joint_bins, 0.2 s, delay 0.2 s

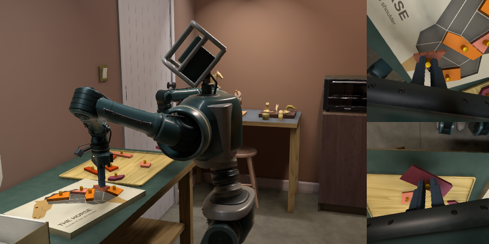R joints 107 74 -97 137 100 -94 49, 302 -264 162, 0 -1 -100, -25 97 0, 12. L joints 118 33 -128 114 -75 62 113, 404 141 94, 0 0 -100, 69 -72 0, 11. Torso joints 424. Base. Camera -379 1424 616, 33 -93 -20, -94 -33 -2

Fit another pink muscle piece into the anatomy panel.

128 128 129 128 128 128 103 0 123 130 133 128 124 131 130 0 128 128 128 128
